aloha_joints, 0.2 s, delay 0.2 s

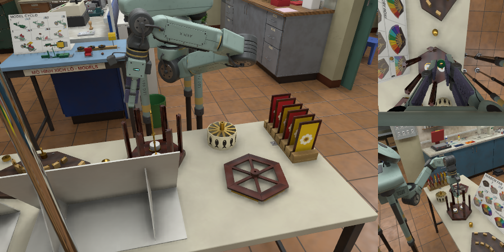R joints -41 109 57 118 56 93 2, 535 -201 244, 0 -25 -97, -100 2 0, 17. Torso joints 602. Base. Camera 1348 -186 644, -82 18 -54, 23 97 -3
[-0.713, 1.900, 0.992, 2.067, 0.970, 1.627, 0.040, 0.14, 0.602, 0.000, 0.000, 0.000]

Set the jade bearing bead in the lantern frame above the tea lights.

[-0.829, 1.841, 0.965, 2.031, 0.986, 1.714, 0.165, 0.10, 0.601, 0.000, 0.000, 0.000]
